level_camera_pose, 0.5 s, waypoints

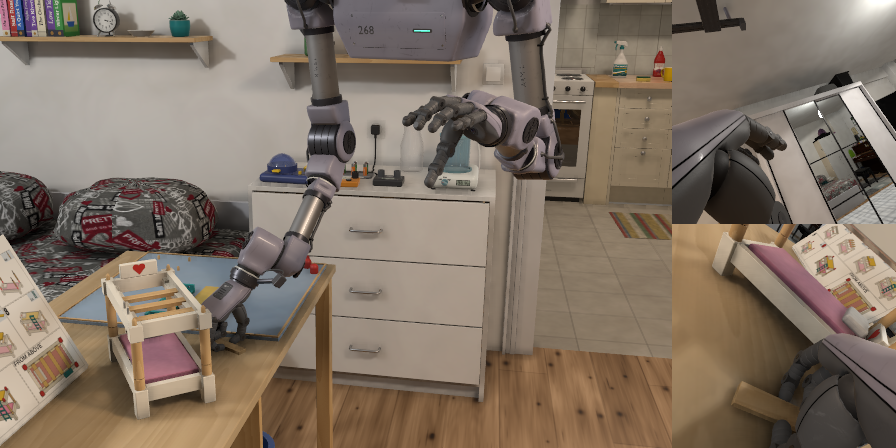R -232 682 1400, -1 100 0, -78 -1 -63, 7, tips 15 30 108, 22 60 109, 5 43 70, -11 40 62, -27 38 57. L 125 202 1047, -63 54 -56, 27 83 50, 96, tips 15 12 123, 26 -105 124, 5 -106 125, -16 -106 122, -40 -102 103. Base. Camera 679, 0 28 96, 100 0 0
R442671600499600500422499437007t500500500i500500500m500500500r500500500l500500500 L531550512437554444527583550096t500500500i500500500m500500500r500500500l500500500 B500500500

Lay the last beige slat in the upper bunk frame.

R442668600499600500422499437000t500503500i500496499m500500496r500501496l500501497
